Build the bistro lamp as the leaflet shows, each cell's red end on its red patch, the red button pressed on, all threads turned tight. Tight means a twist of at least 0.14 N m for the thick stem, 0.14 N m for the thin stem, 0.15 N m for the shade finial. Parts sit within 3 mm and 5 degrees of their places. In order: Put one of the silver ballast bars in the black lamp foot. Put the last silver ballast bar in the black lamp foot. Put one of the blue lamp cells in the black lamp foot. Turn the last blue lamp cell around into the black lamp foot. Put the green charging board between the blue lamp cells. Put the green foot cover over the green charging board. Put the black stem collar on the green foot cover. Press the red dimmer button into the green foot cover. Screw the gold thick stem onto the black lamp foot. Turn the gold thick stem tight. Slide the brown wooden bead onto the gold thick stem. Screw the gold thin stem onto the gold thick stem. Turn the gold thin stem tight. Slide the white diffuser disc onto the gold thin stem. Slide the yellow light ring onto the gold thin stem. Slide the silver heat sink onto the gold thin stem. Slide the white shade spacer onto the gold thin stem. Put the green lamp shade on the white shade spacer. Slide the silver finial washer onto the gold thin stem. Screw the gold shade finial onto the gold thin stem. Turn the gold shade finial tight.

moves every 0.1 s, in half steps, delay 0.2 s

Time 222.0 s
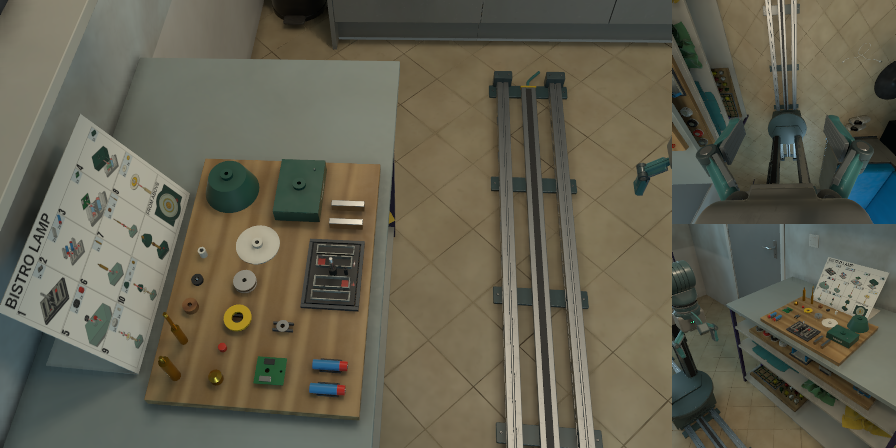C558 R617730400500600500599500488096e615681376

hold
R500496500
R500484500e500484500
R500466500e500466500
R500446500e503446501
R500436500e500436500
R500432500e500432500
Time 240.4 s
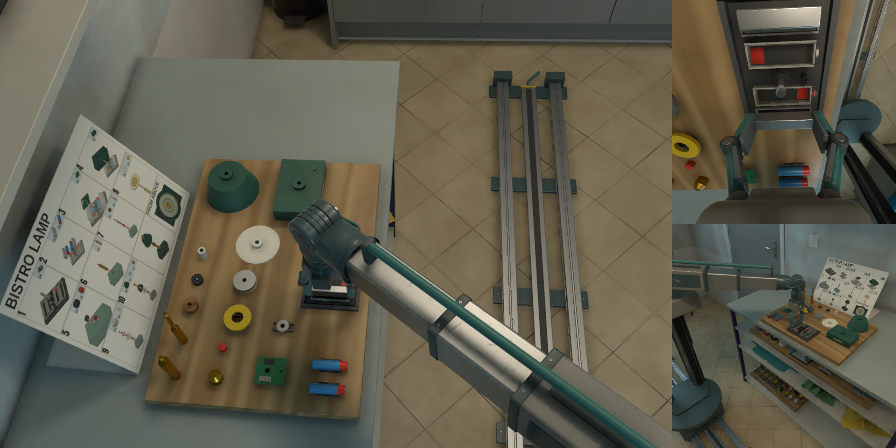C558 R474786391500600500599500489069e491726373

R500512500
R500512500
hold
R500506500500500500512
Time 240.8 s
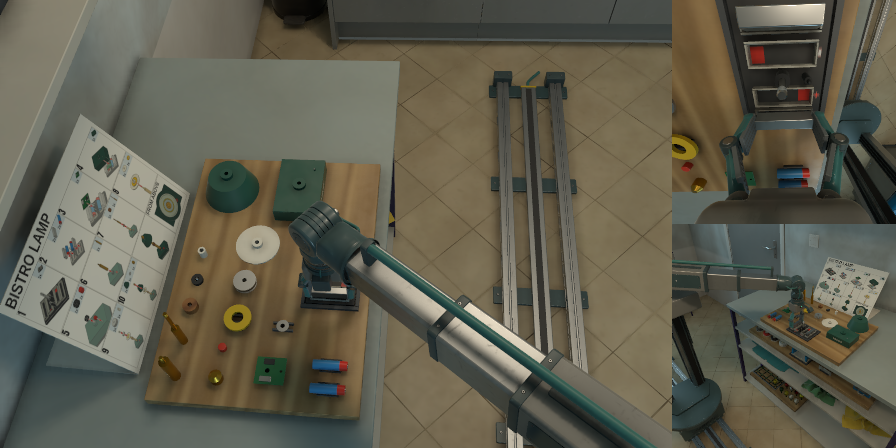C558 R474788391500600500600500490069e491728373

hold
hold
hold
hold
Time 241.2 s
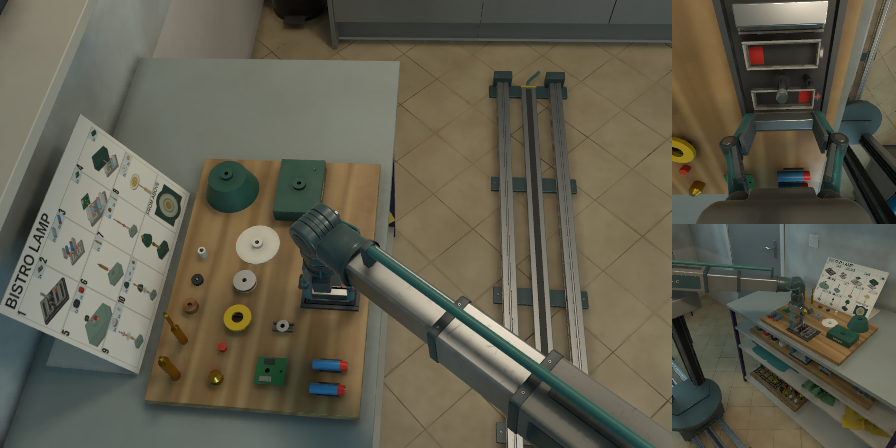C558 R474789391500600500600500490070e491729373

hold
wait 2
R500480493
R501460480500500500497
R500442444
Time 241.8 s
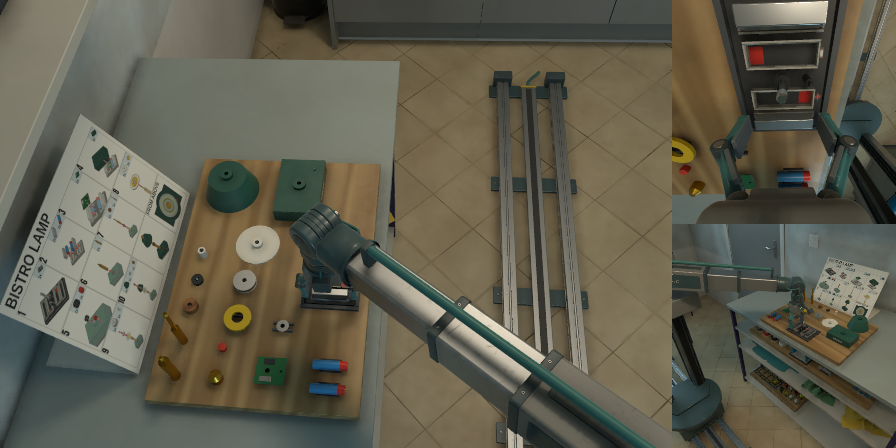C558 R474789391500600500600500490081e491729373

R501440407
R502450372
R502470355500502500500
R501498356
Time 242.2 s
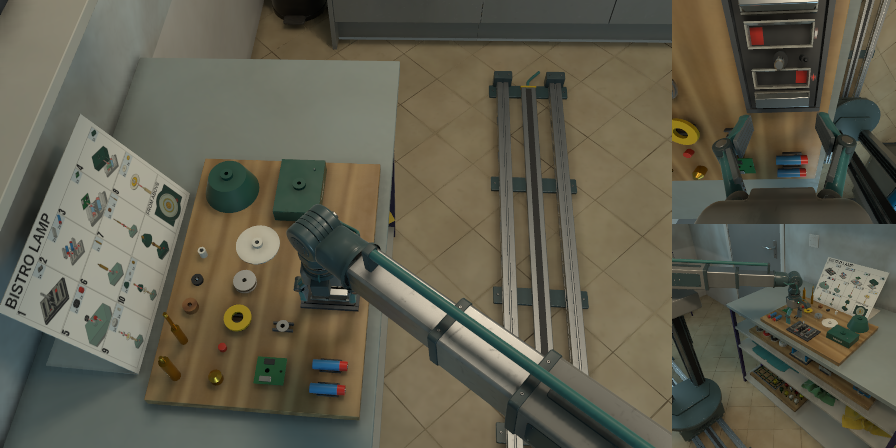C558 R473782384500600500600500490078e491723367

R499520372
R499540411
R501548448
R501538480
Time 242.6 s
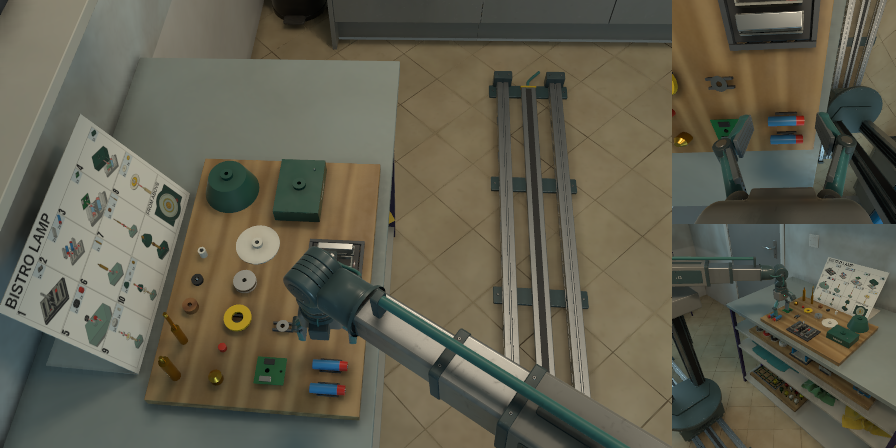C558 R474780362500600500599500489078e493720346

R500524493
hold
hold
R500500500
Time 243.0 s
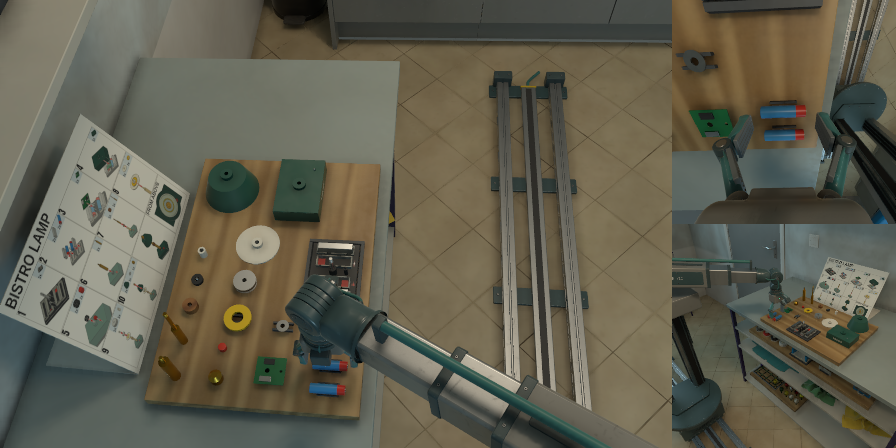C558 R474786356500600500599500489078e493725341

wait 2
R500514500
R500526500
R500528500
R500522500
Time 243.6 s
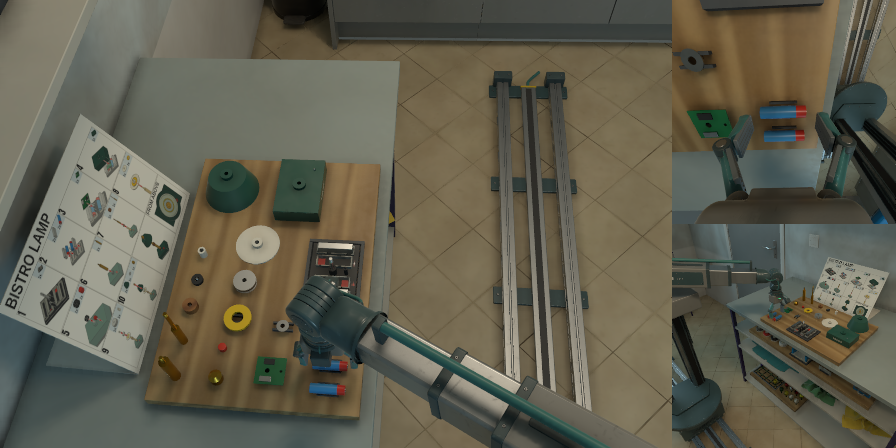C558 R474786355500600500599500489078e493726341

hold
hold
hold
R500502500500500500476
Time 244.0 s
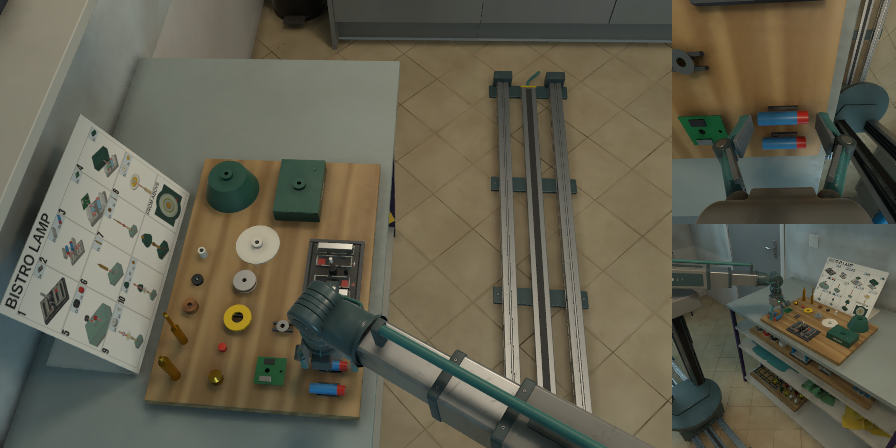C558 R474790355500600500599500489078e493729341

hold
hold
hold
hold
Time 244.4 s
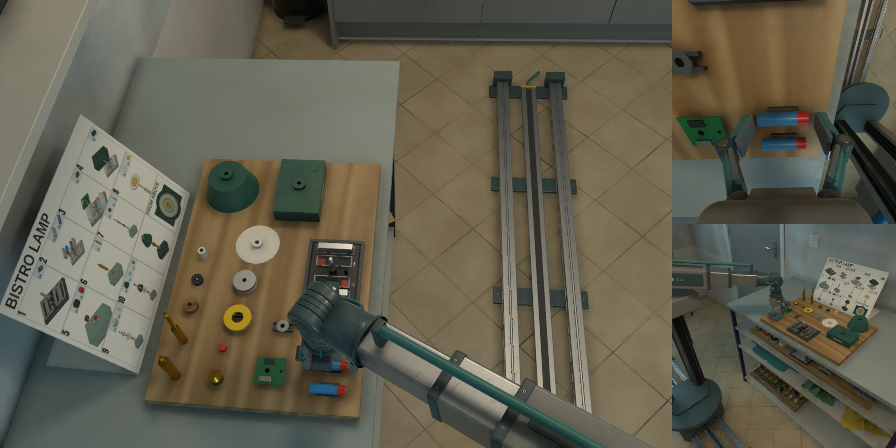C558 R474791355500600500599500489072e493730341

hold
hold
hold
R500492500
R501480504
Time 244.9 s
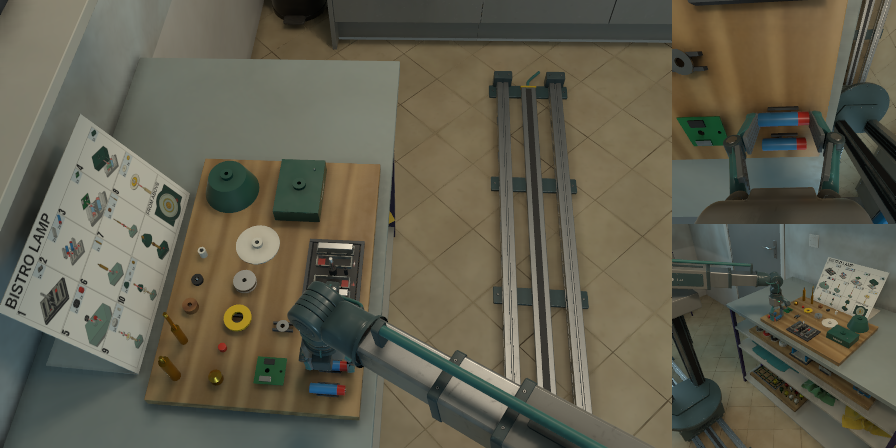C558 R474791355500600500599500489064e493730341

R499456520
R502436545
R500432585
R502440623
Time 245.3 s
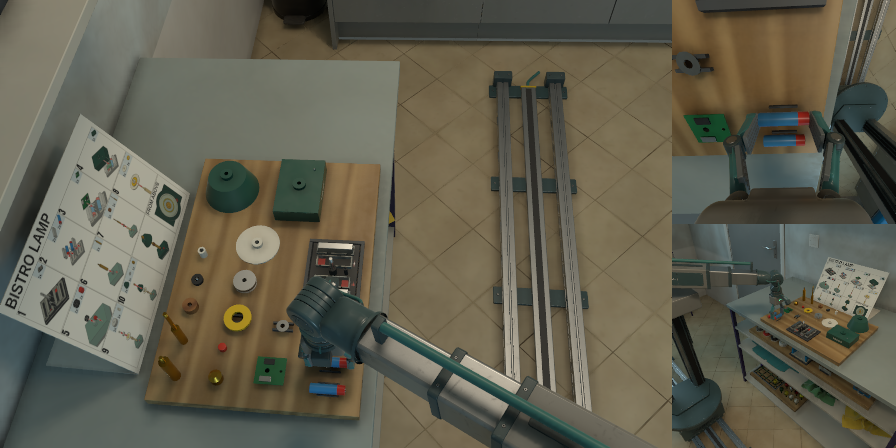C558 R474787357500600500599500489064e493728341

R500458648
R503476660
R503500656
R504520640
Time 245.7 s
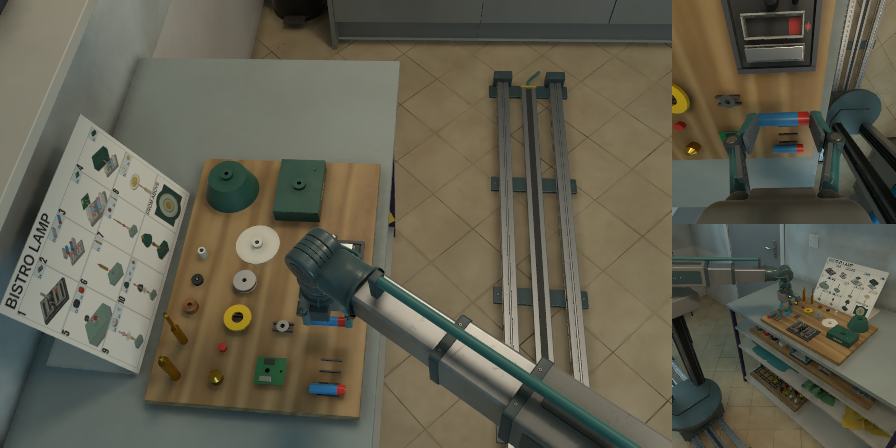C558 R474778375500600500599500489064e493719356

R503538600
R501546558
R500538524
R500524507
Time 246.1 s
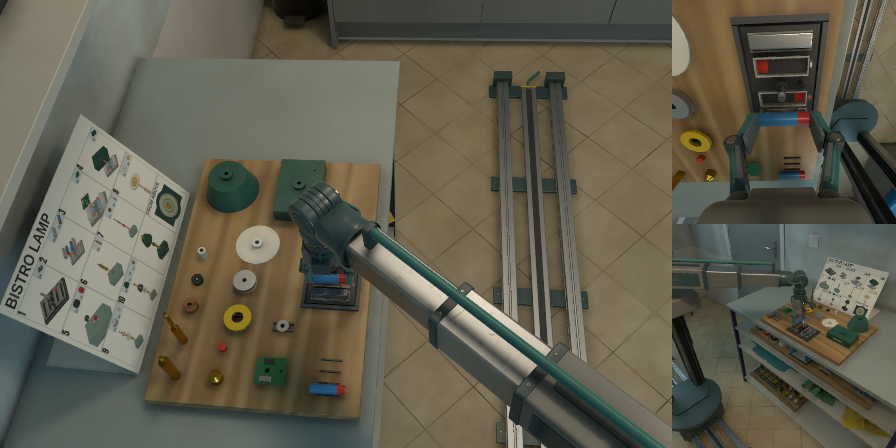C558 R474781396500600499599500489064e491721377

hold
hold
hold
hold
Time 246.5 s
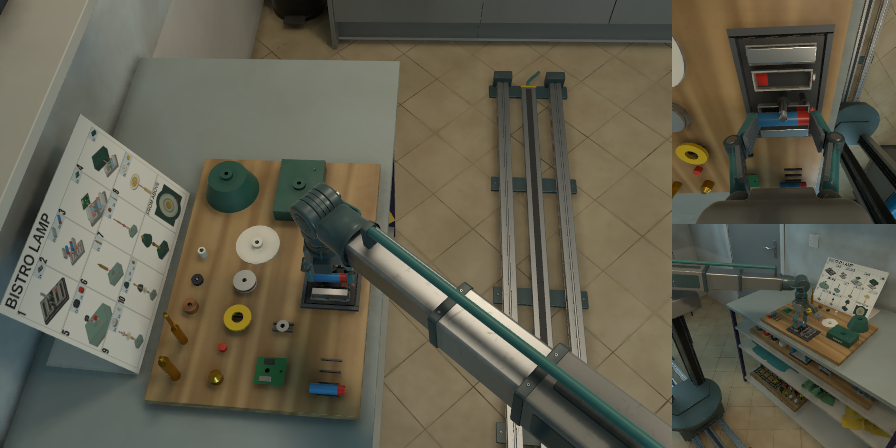C558 R474785398500600500599500489064e491725380

hold
R499504498
R499508498
R499510498
R500510500
R500510500
R500512500
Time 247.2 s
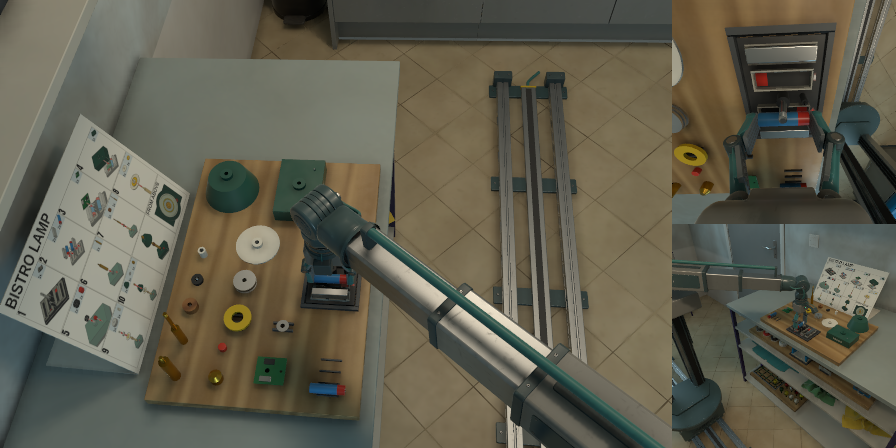C558 R474786398500600500599500489064e491726379

R500512500
R500510500
R500508500
R500506500500502500512
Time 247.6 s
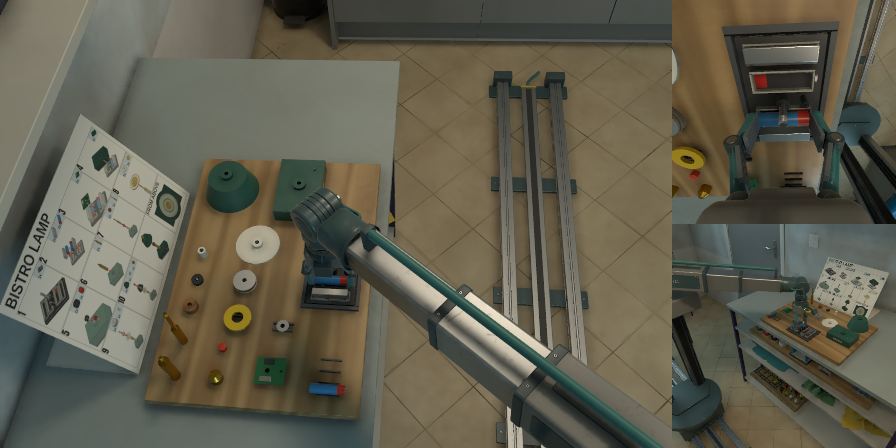C558 R474788398500600500599500489064e491728379

hold
hold
R500500500500500500500
hold
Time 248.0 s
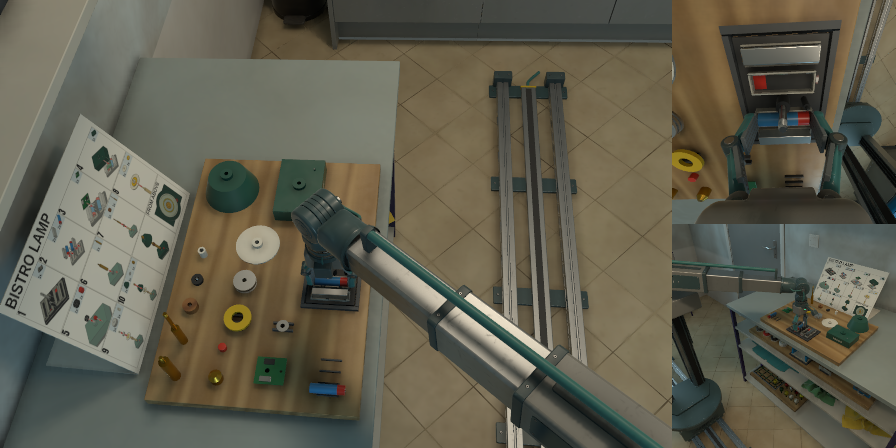C558 R474789398500600500599500489072e491729379

hold
R500480490
R499460474500500500503
R498446433
R497444393
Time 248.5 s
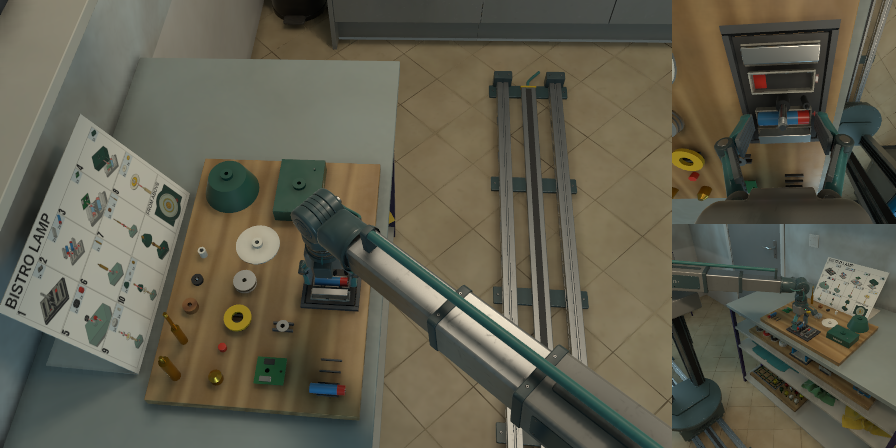C558 R474788397500600500599500489076e491728379

R496454360
R495468341
R495484334
R495496331
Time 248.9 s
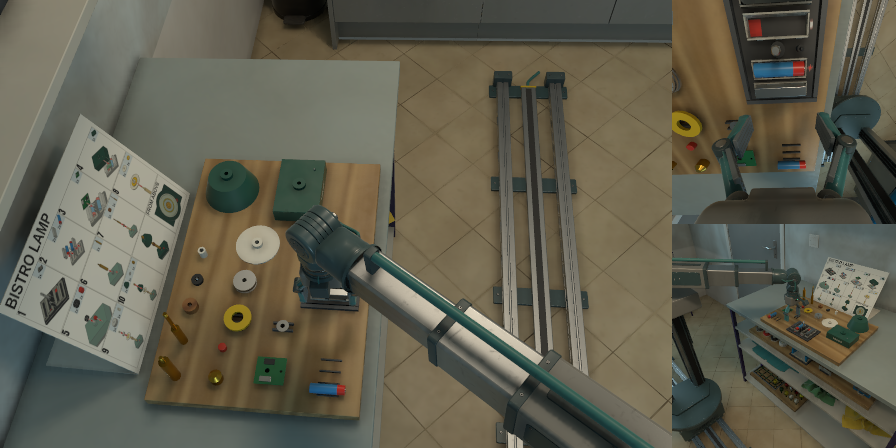C558 R474779381500600500599500489079e492721366

R497512340
R496526357
R496540399
R498548441
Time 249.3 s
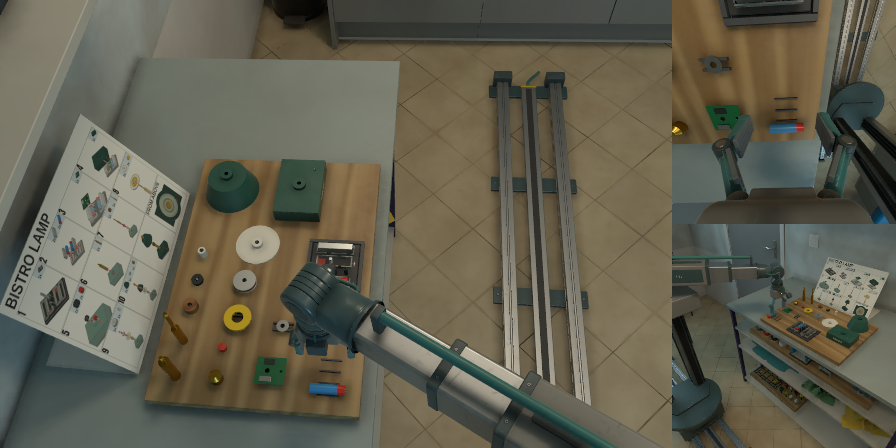C558 R473779355500600501599500489079e493719342

R499538474
R500524493
hold
R500504500500498500500
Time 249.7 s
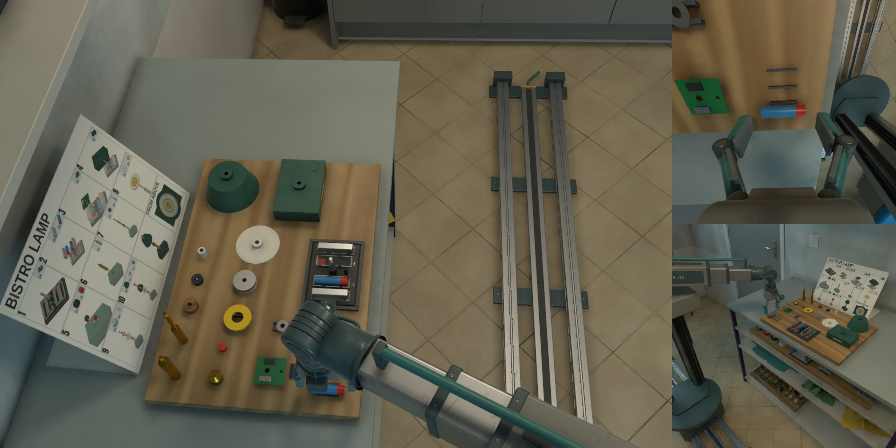C558 R472785345500600500599500489079e493725331

hold
R500500500
hold
hold
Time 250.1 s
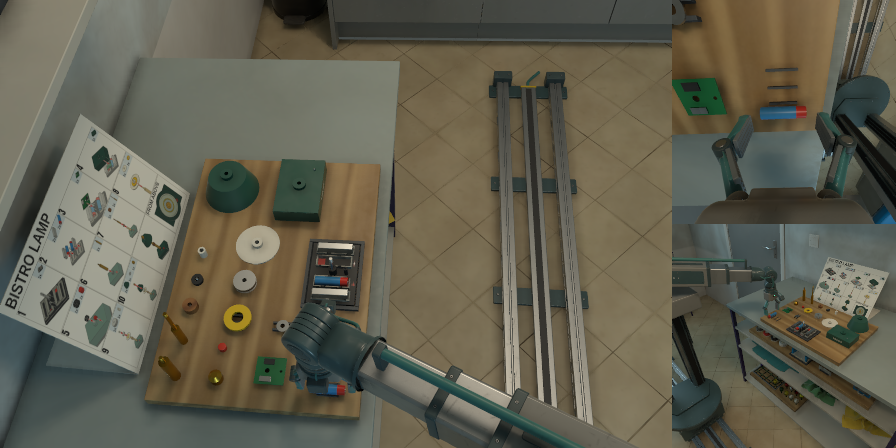C558 R472786344500600500599500489079e493726331

R500512500
R500524500
R500528500
R500524500
hold
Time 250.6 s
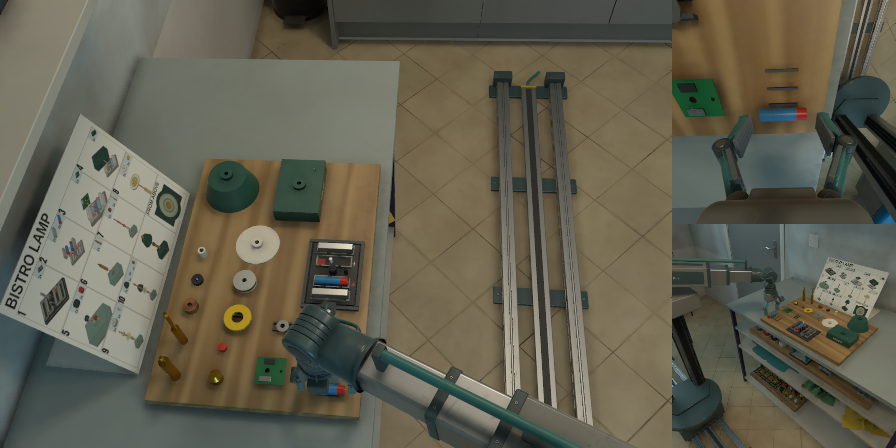C558 R472788344500600500599500489079e493727331

hold
hold
R500500500500500500475
hold
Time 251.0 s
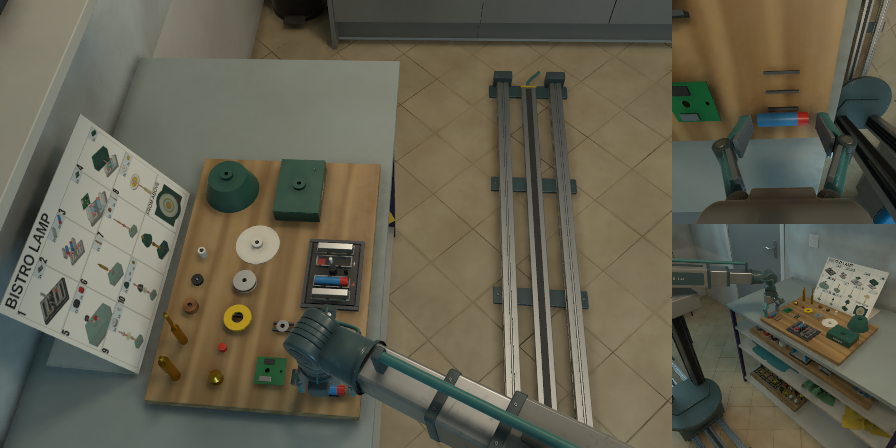C558 R472791344500600500599500489079e493729331

hold
hold
hold
hold
hold
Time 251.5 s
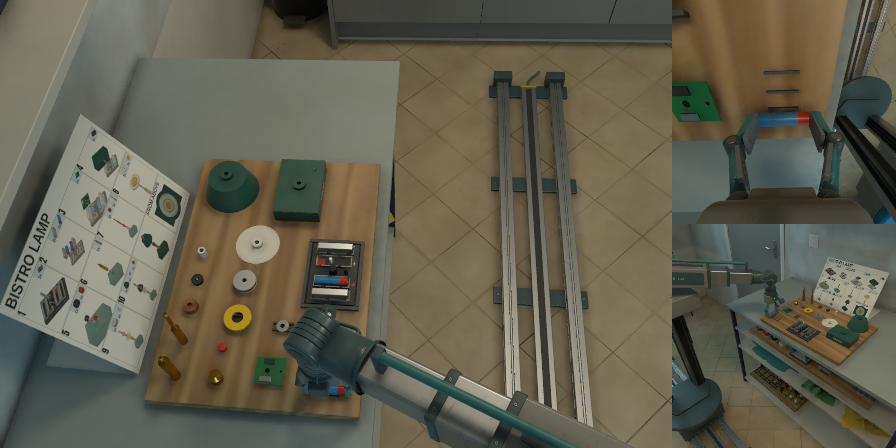C558 R472791344500600500599500489064e493729331

hold
R500492500
R499480503500496500500
R500452514500472500500
R501428533500444500500
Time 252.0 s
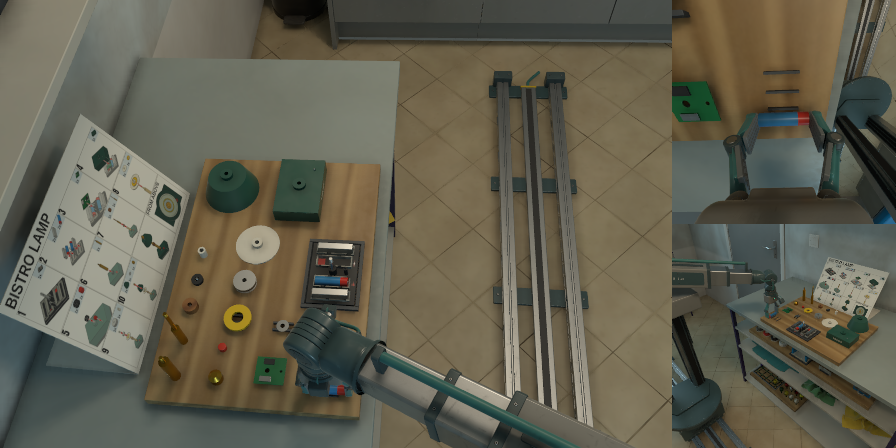C558 R472790344500600500599500489064e493729331

R503420561500410500500
R504422587500388500500
R505436603500372500500
R505446610500366500500
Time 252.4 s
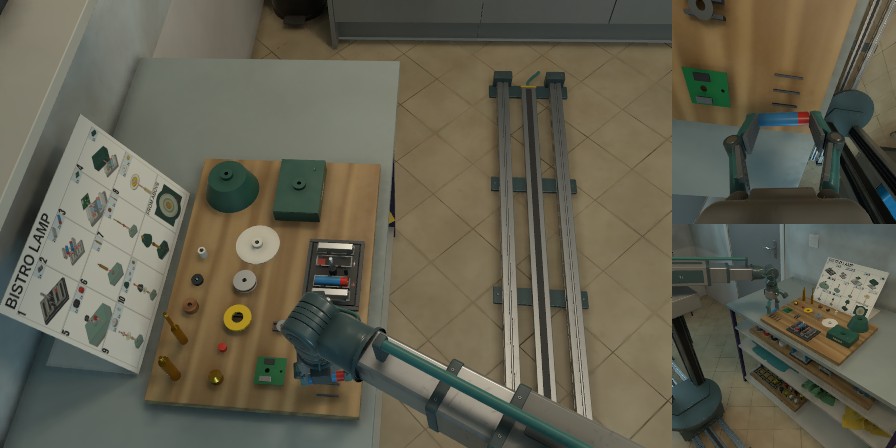C558 R472781348500600500599500514064e493722334

R505456613500364500500
R506464615502364499500
R504470616502364499500
R506474615502362499500
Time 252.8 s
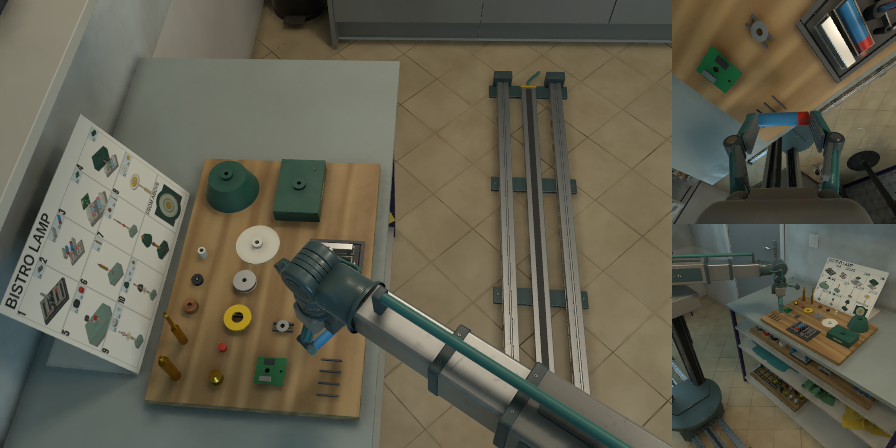C558 R473772365499600500567501575064e493714349

R504480616500362500500
R506482618500362500500
R505488620500362500500
R507496619503364501500
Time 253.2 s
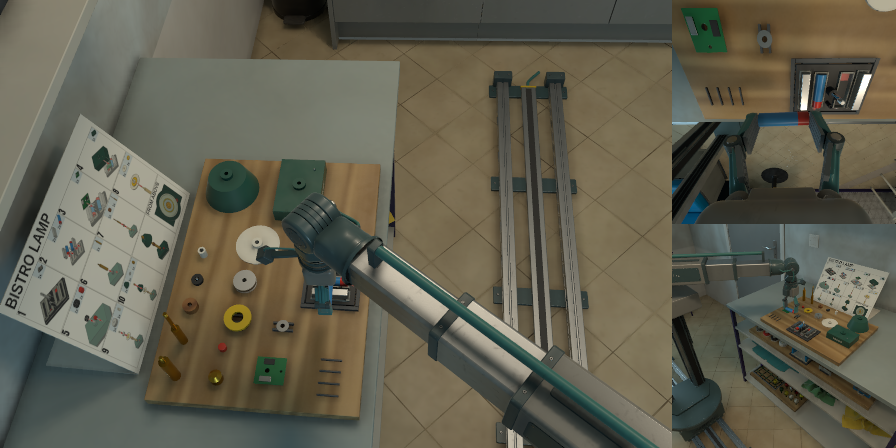C558 R474767383500600500498500600064e492710366

R506510608503374501500
R505528589501386502500
R504558558500390500500
R502580530500394500500
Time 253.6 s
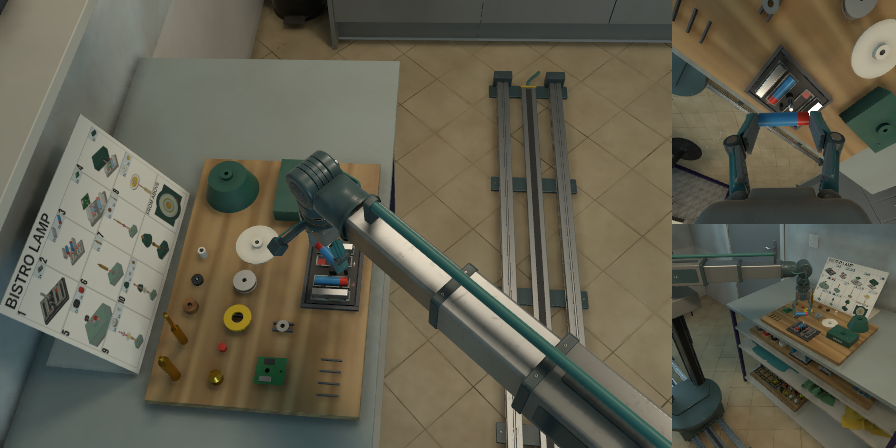C558 R475766402500600500431500573064e492709383

R501570512502420499500
R501544502
hold
hold
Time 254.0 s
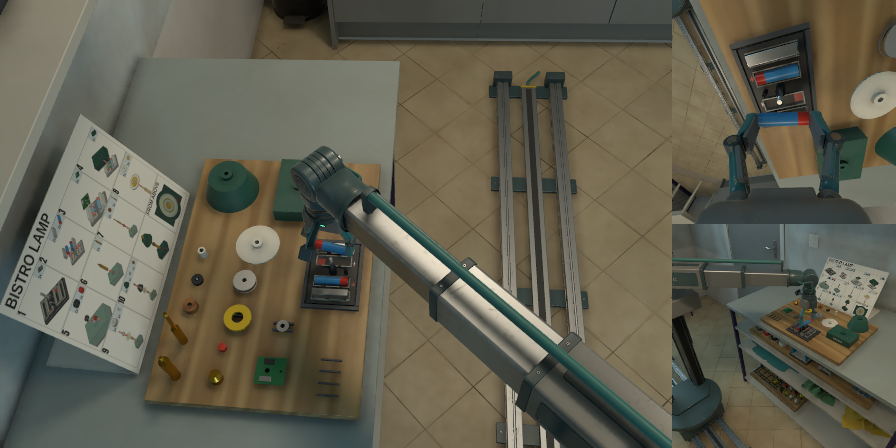C558 R475777409500600500403500525064e492718390

hold
hold
R500522500500494500500
R500540500500488500500
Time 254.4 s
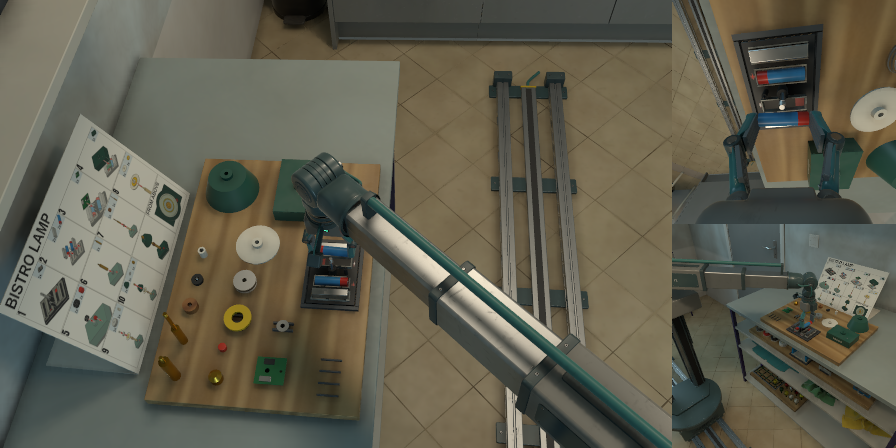C558 R476779409500600500401500517064e492720390

R500542500
R498528501500492500500
R500512500
hold
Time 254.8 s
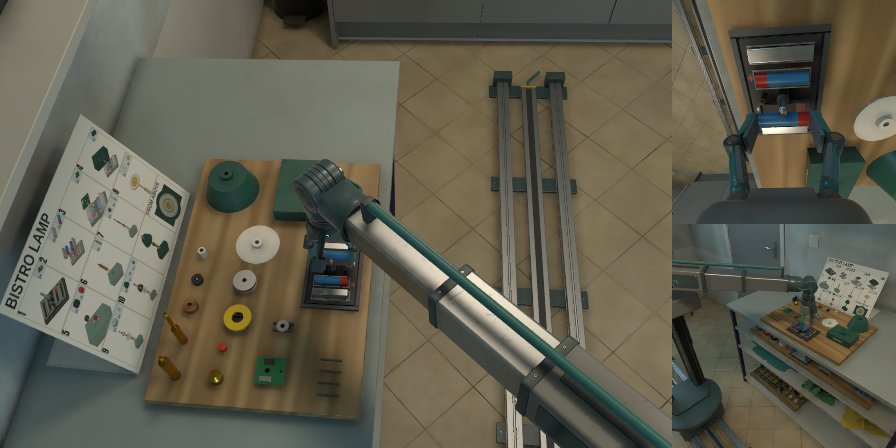C558 R476784409500600500401500512064e492724390

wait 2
R500500500
R500504500
R500508500
R500510500
R500510500
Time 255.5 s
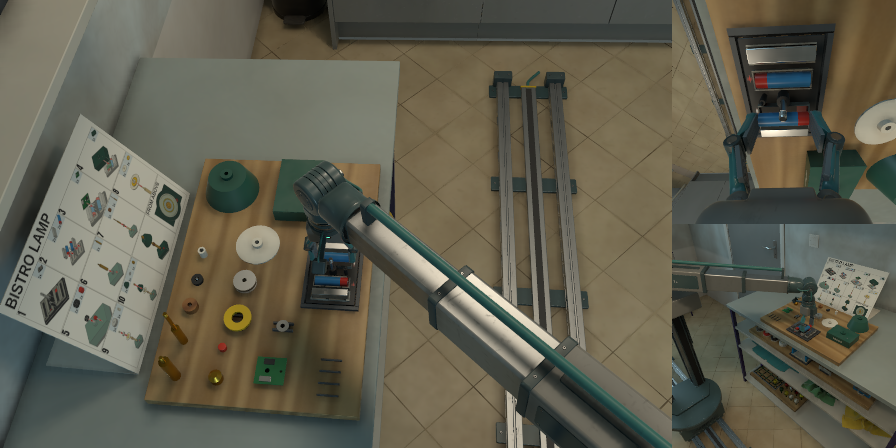C558 R476785409500600500401500511064e491725390

R500510500
R500510500
R500512500
R500510500
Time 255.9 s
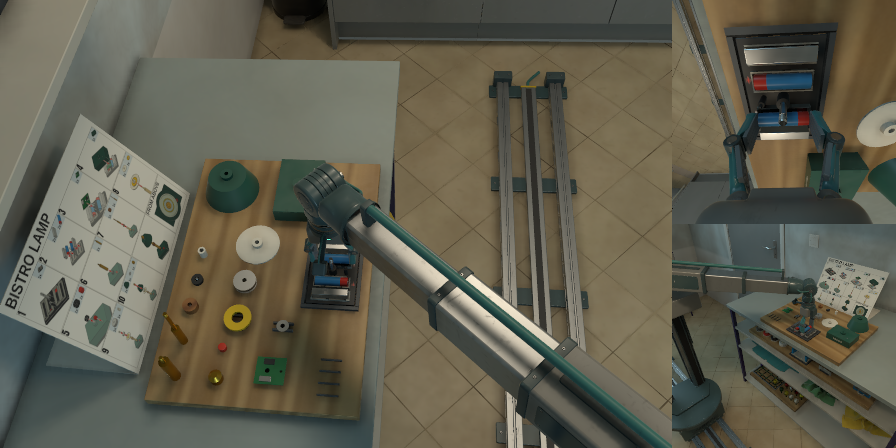C558 R476787409500600500401500511064e491727390

R500508500
R500506500500500500512
hold
hold
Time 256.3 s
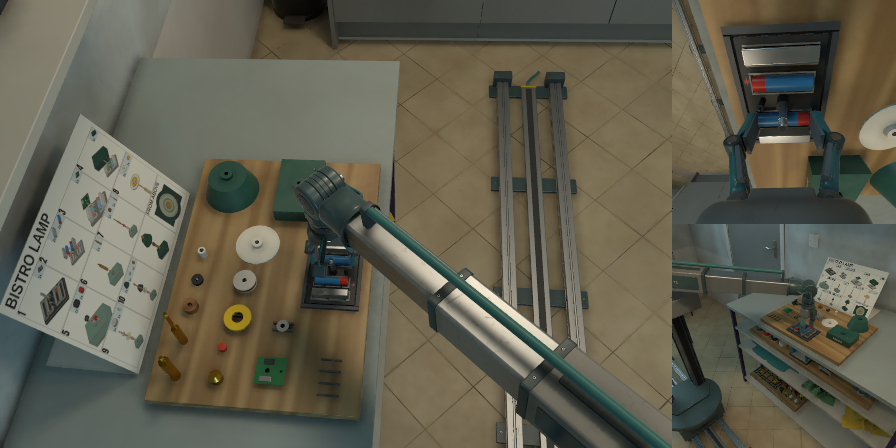C558 R476788409500600500401500511064e491728390

hold
hold
hold
hold
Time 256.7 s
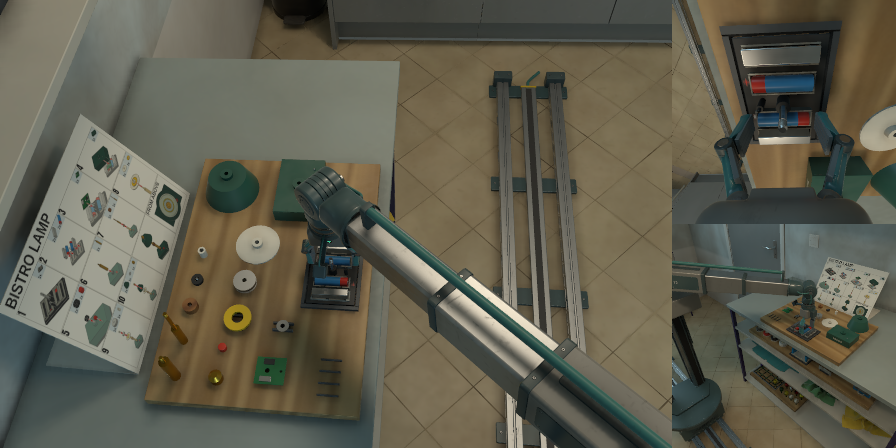C558 R476789409500600500401500511076e491729390

hold
R500478500
R498460494
R483446468
R464446433500500500494
R445456395
R429468369
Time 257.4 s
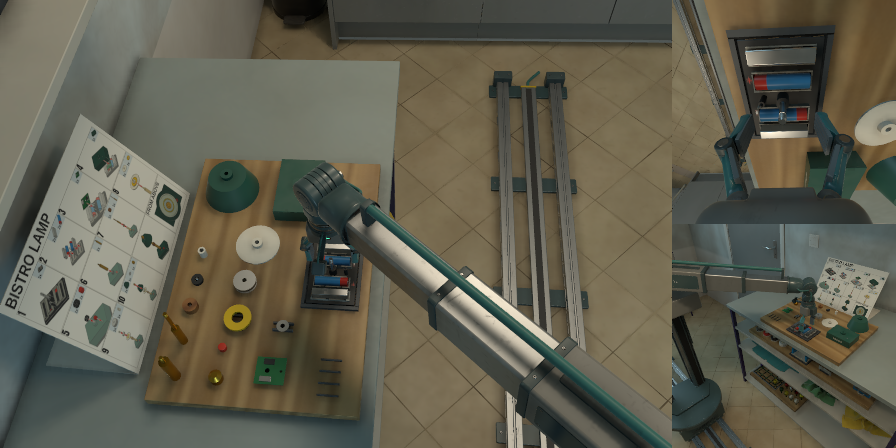C558 R475784408500600500401500511076e491725389

R422482355
R419492347
R418502345
R419510347498500501500
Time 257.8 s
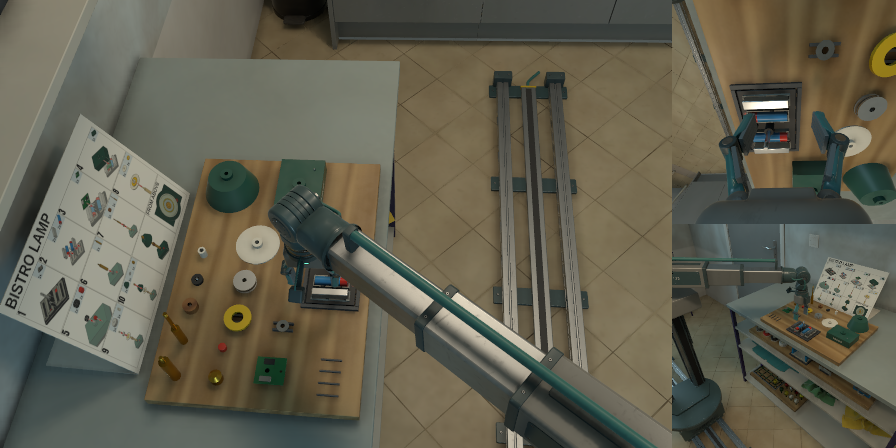C558 R465778390500600501401500511070e483719373

R423522356
R430534371
R451544407
R471550444
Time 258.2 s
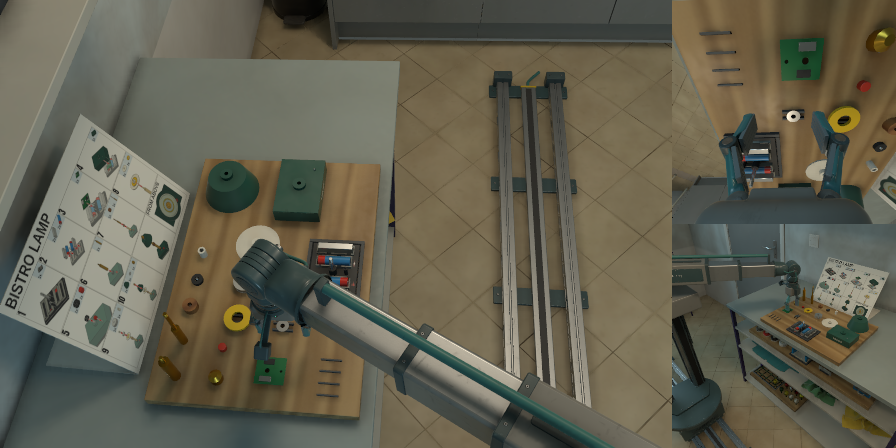C558 R452779366500600500401500511070e472720351

R489540476
hold
R498510497
hold
